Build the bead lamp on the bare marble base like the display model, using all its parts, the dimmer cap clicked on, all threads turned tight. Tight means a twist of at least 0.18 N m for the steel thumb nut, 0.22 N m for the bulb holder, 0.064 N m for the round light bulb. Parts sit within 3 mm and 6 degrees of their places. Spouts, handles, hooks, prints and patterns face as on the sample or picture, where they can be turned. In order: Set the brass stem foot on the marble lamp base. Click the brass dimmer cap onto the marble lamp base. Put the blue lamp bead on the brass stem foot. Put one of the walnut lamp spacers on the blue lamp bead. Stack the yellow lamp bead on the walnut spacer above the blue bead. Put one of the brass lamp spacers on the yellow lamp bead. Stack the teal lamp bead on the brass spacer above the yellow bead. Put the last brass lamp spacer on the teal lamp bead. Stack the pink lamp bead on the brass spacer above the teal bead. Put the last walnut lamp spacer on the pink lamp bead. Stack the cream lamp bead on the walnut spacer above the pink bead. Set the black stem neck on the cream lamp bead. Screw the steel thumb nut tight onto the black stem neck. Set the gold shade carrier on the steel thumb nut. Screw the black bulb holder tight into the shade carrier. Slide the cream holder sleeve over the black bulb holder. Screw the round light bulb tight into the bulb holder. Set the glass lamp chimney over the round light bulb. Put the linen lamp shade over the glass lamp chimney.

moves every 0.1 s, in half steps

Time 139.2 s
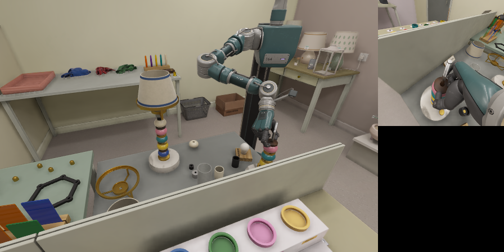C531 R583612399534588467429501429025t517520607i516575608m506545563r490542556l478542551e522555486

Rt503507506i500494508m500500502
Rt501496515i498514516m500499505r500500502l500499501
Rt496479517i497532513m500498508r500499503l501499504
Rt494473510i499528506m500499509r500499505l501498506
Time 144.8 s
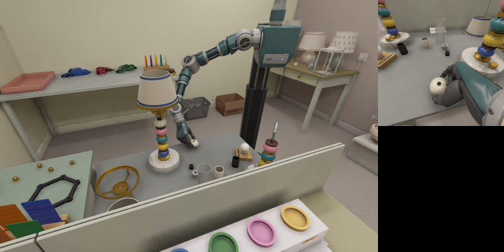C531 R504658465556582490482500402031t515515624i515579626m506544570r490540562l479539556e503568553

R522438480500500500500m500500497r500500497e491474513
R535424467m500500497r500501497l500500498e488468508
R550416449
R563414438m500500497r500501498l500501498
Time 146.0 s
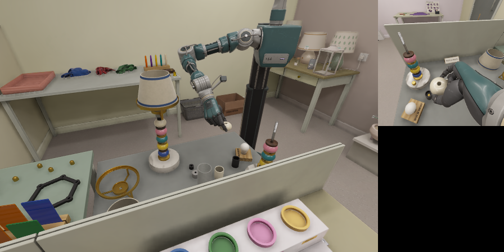C531 R542606430556582490483499402032t515515624i515579626m506545563r490542556l478542551e497553539

R581416438
R583420437
R583422437
R584424439497500499500
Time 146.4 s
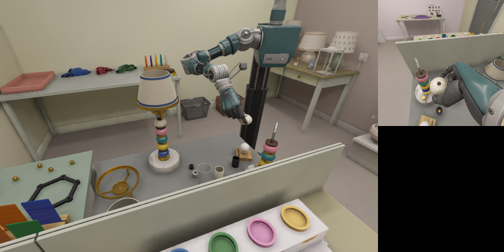C531 R559590416557582490483500402032t515515624i515579626m506545563r489542556l478542551e503561524

R585426438
R585432438
R578446442
R567464451
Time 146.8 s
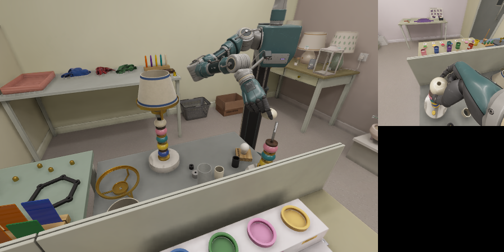C531 R576578403557581489483499401032t515515624i515579626m506545563r489542556l478542551e512565504

R547488468500502500500
R529508481
R514512493
hold
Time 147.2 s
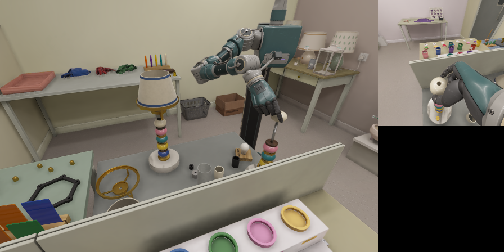C531 R581578399557581489482499402032t515515624i515579626m506545563r489542556l478542551e518566498

hold
hold
R502500504
R504504503
R504508503501498502500
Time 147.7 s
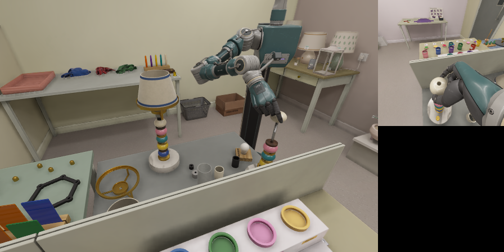C531 R581579399557581489482499402032t515515624i515579626m506545563r489542556l478542551e518567498

R504508503
R504508503
R502508504t501521496
R502506504
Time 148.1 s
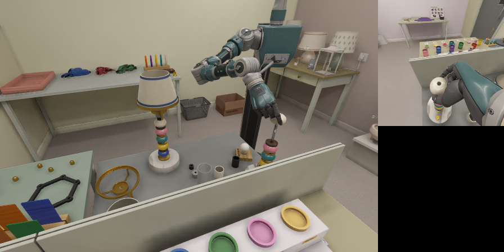C531 R581581400557582490483500401032t515515624i515579626m506545563r489542556l478542551e518567498

hold
hold
hold
R503514501
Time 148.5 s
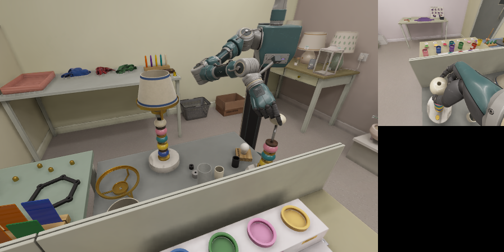C531 R581581400557582490483499401032t515515624i515579626m506545563r489542556l478542551e518567498

R503532501
R504554503e501516511
R504566503e500520513
R501568502500502500500
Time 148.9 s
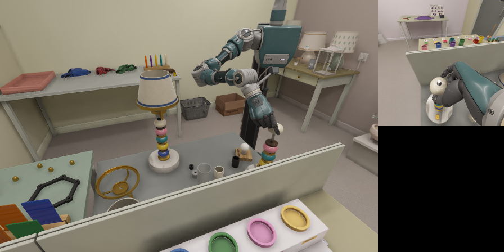C531 R581593400557582490483500401032t515515624i515579626m506545563r489542556l478542551e518571500

R501562502
R504546503
R504532503t501516498i501484498
R504514503t500505500i500495500
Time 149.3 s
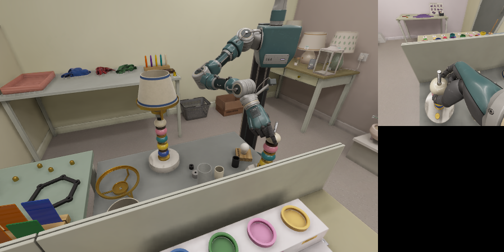C531 R581603399557582489482500402032t515515624i515579626m506545563r489542556l478542551e519575502

R501504502t500499500i500501500
Rt500499500i500501500
R501500502t500498500i500502500
Rt500498500i500502500
Rt500494500i500505500m500499502r500499501l500499501
Rm500499505r501497503l500500503
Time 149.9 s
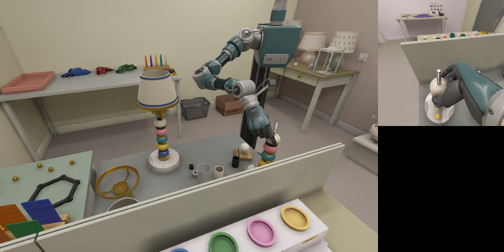C531 R581603399557582489482499402038t515511624i515583626m506545563r489542556l478542551e519575502

Rt500496500m500498507r500498506l500499503
R499496503m500499507r500499505l501498506
R485490505m500500506
R465484510t500503500i500499500m500501505r500500505l501499505
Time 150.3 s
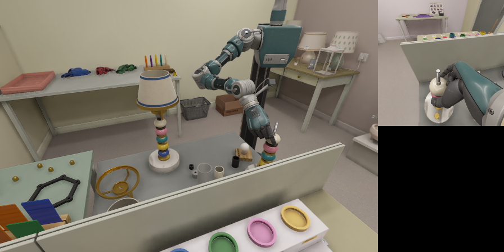C531 R580602400557582489482500402042t515507624i515586626m506543571r490540562l479539557e519574503

R439492517501504506500t500509500i500493500
R420512524502506513500t500511500i500490500m500500501
R411544528503510516500t500511500i500490500
R408570530505512520500t500503500i500497500
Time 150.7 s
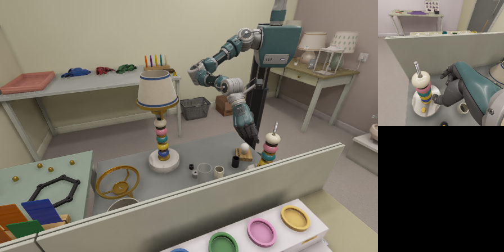C531 R564605404550586488478499402028t515517625i515577626m506544574r490540566l479539560e512571510

R403580530506514522500t501509498i501491498m500500498r500501498l500500498
R397576531506512522500t500501500i500498500m500500501r500501500l500499500e477488540
R392568533505512520500t500502499i500494499m499500500l500499500e476482538
R387562533505512520500t501508499i501490498m500500498r500500498l500500499
